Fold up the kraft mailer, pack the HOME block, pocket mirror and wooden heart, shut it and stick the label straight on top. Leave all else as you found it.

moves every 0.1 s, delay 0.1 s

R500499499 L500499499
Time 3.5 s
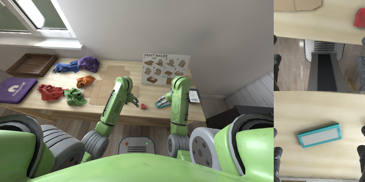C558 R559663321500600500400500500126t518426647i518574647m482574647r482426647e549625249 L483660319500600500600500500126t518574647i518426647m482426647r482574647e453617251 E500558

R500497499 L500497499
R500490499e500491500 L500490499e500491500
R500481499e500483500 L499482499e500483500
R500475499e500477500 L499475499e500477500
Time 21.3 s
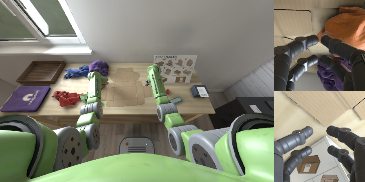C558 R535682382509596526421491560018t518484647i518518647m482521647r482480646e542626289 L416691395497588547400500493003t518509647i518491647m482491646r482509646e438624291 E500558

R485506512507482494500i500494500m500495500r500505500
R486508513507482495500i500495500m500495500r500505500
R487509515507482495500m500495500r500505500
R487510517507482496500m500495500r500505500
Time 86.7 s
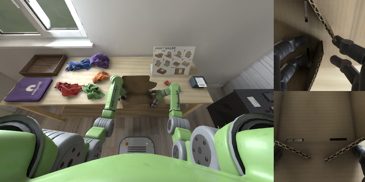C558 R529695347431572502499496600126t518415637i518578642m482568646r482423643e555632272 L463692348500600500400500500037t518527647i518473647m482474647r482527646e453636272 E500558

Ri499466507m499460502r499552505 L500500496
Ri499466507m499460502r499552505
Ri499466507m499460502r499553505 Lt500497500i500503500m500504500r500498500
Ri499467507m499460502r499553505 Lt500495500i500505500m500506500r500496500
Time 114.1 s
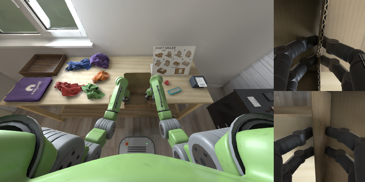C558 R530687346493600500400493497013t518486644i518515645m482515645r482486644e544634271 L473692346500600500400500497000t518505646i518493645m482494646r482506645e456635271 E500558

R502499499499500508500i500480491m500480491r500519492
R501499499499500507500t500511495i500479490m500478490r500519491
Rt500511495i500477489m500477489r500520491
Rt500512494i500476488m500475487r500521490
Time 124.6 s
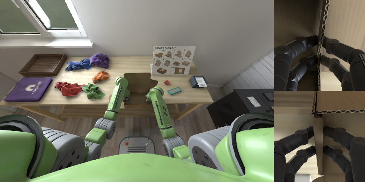C558 R531686344500594534400500498005t518489646i518511646m482511646r482489646e547640248 L473692346500600500400500497000t518505646i518493645m482494646r482506645e456635271 E500558

Rt500532479i500457467m500459469r500541468 Li499541469m499543467r499457464
Rr500541470 Li499541469m499543466r499457463
Rt500531480 Li499541469m499543466r499457463
Li499541469m499543467r499457464
Li499541469m499543467r499457464
Lt501478487i499531480m499533479r499467477
R500501500 L499501497t500493497i500510496m500511496r500489495
R500502500 L499500497t500501500i500500501m500499500r500500501
R500503499 L500500496t500501500i500499500r500501500
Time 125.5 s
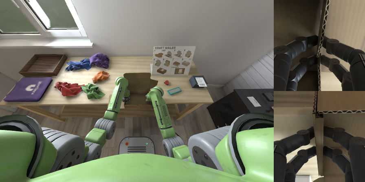C558 R531687344500594534400500498003t518491646i518510646m482510645r482491645e547640248 L473692346500600500400500497000t518505646i518492646m482494647r482507646e456635271 E500558

R500504499 L500499496500501500500t501502499i500499499m500498499r500501499
L500498496i500498499m500498499r500501499
L499496498t500501499
L496493499t500508500i500492500m500491500r500507500
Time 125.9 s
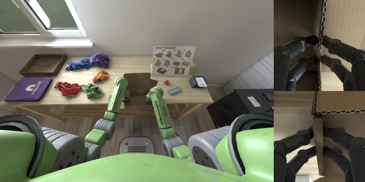C558 R531687344500594534400500498002t518491646i518509645m482510645r482491645e547640248 L473691345500600500400500498002t518508646i518490646m482492646r482510646e456635270 E500558

L493490500t500514501i500486501m500486500r500513500
L491489499t500518501i500482501m500482500r500518500
L490487499t500502501i500497501m500497501r500503501
L489476499t500502500i500497500m500497500r500503500
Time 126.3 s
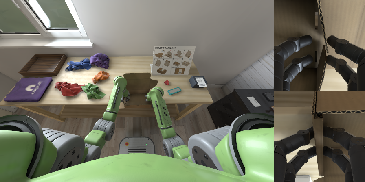C558 R531687344500594534400500498002t518491646i518509645m482510645r482491645e547640248 L470688345500600500400500498028t518522646i518478646m482479646r482521646e455634270 E500558

L487467500499499500500t500503500i500496500m500496500r500504500
L487468500498495498500t500512500i500488500m500489500r500512500
L488476500496490495500t500515500i500484500m500484500r500516500
L490488500493481491500t500517500i500482500m500482500r500518500
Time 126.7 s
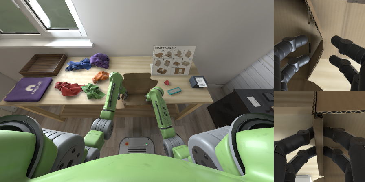C558 R531687344500594534400500498002t518491646i518509645m482510645r482491645e547640248 L465676345502600500400502495039t518527647i518472647m482473647r482527647e454630271 E500558

L490497500492475489500t500518500i500482500m500482500r500518500
L490501500491472488500t500512500i500488500m500487500
L491501500491471487500i500494500
L491501500492471487500
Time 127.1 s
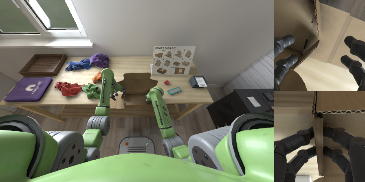C558 R531687344500594534400500498002t518491646i518509645m482510645r482491645e547640248 L461674344518598492409514461080t518548647i518452647m482453647r482548647e450625274 E500558

L492501499493475488500
L495501499495485493500
hold
hold
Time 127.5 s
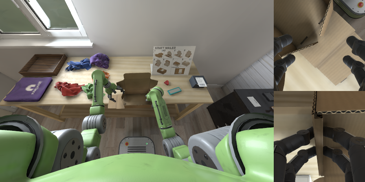C558 R531687344500594534400500498002t518491646i518509645m482510645r482491645e548640248 L459674345536593491430521431083t518550647i518450647m482450647r482550647e446623274 E500558

L501499499501500500500
hold
L499500499499497499500
L496501499496487494500
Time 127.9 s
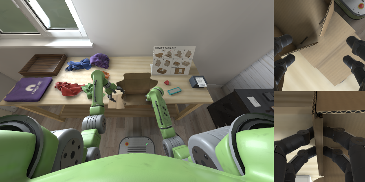C558 R531687344500594534400500498002t518491646i518509645m482510645r482491645e547640248 L459674345537593492431521431083t518550647i518450647m482450647r482550647e446623274 E500558

L493502499493477489500
L491502499492473487500
L491504499491473488500t500501500i500499500m500499500r500501500
L494516498489474490500
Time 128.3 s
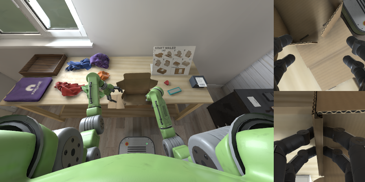C558 R531687344500594534400500498002t518491646i518509645m482510645r482491645e548640248 L457674345550586496456522413083t518550647i518450647m482450647r482550647e443623272 E500558

L498529499487476491500
L499537499486478492500
L502536499486481494500
L510522499492489497500
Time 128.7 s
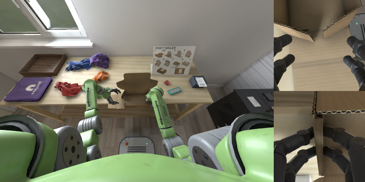C558 R531687344500594534400500498002t518491646i518509645m482510645r482491645e548640248 L455685345563578501492507401085t518550647i518449647m482450647r482551647e440625272 E500558

L518507500
L522500500
L523500500t500503500i500497500m500496500r500503500
L522499500t500505500i500495500r500504500
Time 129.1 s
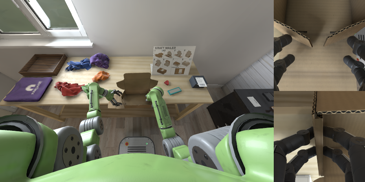C558 R531687344500594534400500498002t518491646i518510645m482510645r482491645e548640248 L462691344565576501502500400085t518550647i518449647m482450647r482551647e442627271 E500558

L522499500500500500500t500503500i500496500r500503500
L523499500500500501500t501505500i500494500m500497500r500503500
Ri500458469m500459469r500540470 L524499500500500503500t501504500
L524499500500500506500t501505499i500495499
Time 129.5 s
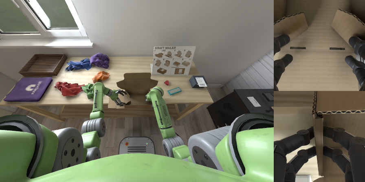C558 R531687344500594534400501498002t518491646i518509645m482510645r482491645e548640248 L471691345564577501502500400092t518554647i518446647m482446647r482554647e445628270 E500558

L521498500500500507500
L513498500
L503499499
L493501499500500497500
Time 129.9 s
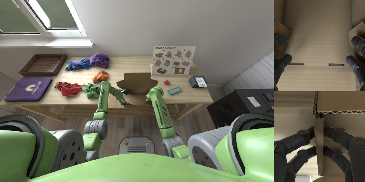C558 R531687344500594534400500498002t518491645i518510646m482510645r482491645e547640248 L478690345557582501502500400099t519557646i518442646m482444647r482555647e448627268 E500558

L486501499500500495500i500499500r500501500
R500504498 L483501499500500494500
L484501499500500495500t499501500i500500499
L487500499500500497500t499500500i500500499
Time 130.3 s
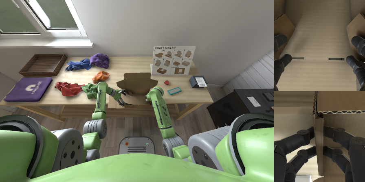C558 R531687344500594534400500498002t518491645i518510645m482510645r482491645e547640248 L474691345562578501502500400098t519557646i518443646m482444647r482556647e446628269 E500558

L489500499
L490500499i500499500
L490500499
L491499499i500499501
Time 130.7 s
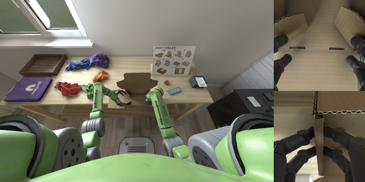C558 R531687344500594534400500498002t518491645i518510645m482510645r482491645e548640248 L469691345565576501502500400096t518556646i518444646m482444647r482556647e444627270 E500558

L491499499
L491499499i500500501
L488500499t501500500i500501500
L480500499
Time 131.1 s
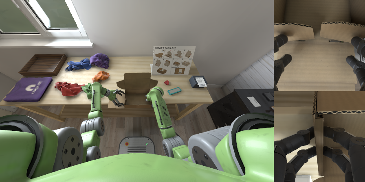C558 R531687344500594534400500498002t518491645i518510645m482510645r482491645e548640248 L465691344564576501502499400098t518557646i518443647m482444647r482556647e443627271 E500558

L477500499e492501504
L484500499e495502502
hold
Lt500499500
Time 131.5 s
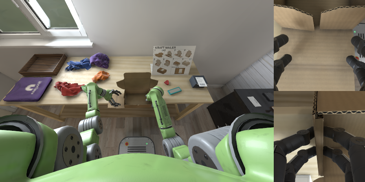C558 R531686344500594534400501498002t518491645i518510645m482510645r482491645e548640248 L457690344565576501502500400097t519557646i518444647m482444647r482556647e440626272 E500558

hold
hold
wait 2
L501499500
hold
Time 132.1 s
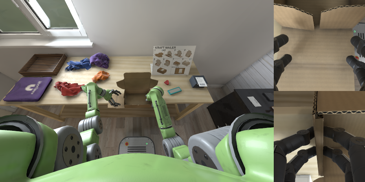C558 R531686344500594534400500498002t518491645i518510645m482510645r482491645e548640248 L457690344564577501502499400096t519556646i518444647m482444647r482556647e440626272 E500558

hold
L500498499502501500500i500501500
L498492500510509501500t500494500i500506500m500505499r500495499
L497486500518517502500t500488500i500512500m500511499r500489499
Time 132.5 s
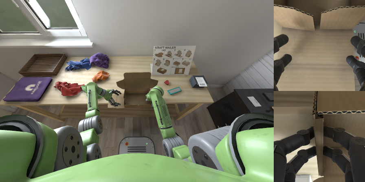C558 R531686344500594534400500498002t518491645i518510645m482510645r482491645e548640248 L457690344564577501502500400096t519556646i518444647m482444647r482556647e440626272 E500558

L497483500522521503500i500512500m500511500r500489500
L496483499522522503500t500492500i500512500m500512500r500488500
L496482500522522502500i500505500m500506500r500494500
L496482500522522502500t500496500i500504500m500505500r500495500
